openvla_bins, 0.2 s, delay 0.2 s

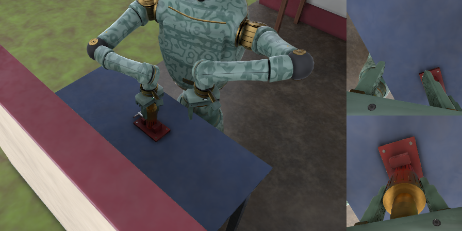R -94 -15 1338, -1 66 75, -73 51 -46, 55. L 102 -5 1191, -2 65 76, -98 15 -16, 66. Base. Camera 1099, 1 -66 -75

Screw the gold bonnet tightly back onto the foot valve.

128 128 128 130 115 113 180 128 128 128 128 128 128 153 128 128 128
